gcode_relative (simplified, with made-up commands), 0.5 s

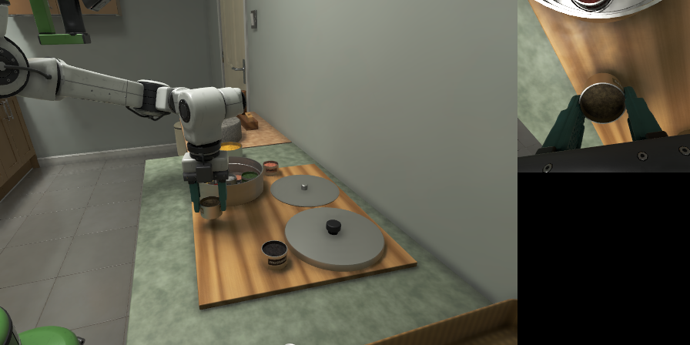R 716 -60 71, 1 0 -100, 99 -15 1, 49. Base. Camera 708 -684 429, 18 89 -41, 98 -20 -2

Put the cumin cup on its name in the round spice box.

G91 G1 X29.0 Y37.4 Z48.9 A-0.2 B0.4 C12.7 S39.6
